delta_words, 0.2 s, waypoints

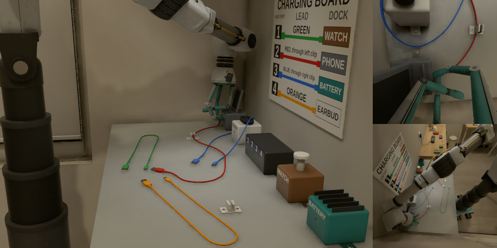R 118 354 1254, -6 99 -13, -92 0 39, 37, tips 0 64 145, 3 -4 167, 3 5 166. Base. Camera 362, 0 27 96, 100 0 0

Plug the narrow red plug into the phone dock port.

R right 5 near 3 tipaway 0 open 5t500499501i488501494m506490492 B500500500
